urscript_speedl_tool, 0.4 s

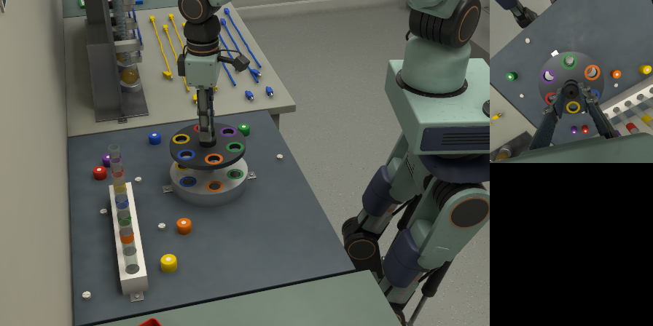R -86 699 1076, 0 100 0, -9 0 -100, 32. Camera 853, 0 59 80, 100 1 0

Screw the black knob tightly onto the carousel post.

speedl(in_tool([-0.001, 0.000, 0.001, 0.00, 0.00, -0.04]), a=5)
rq_move(167)
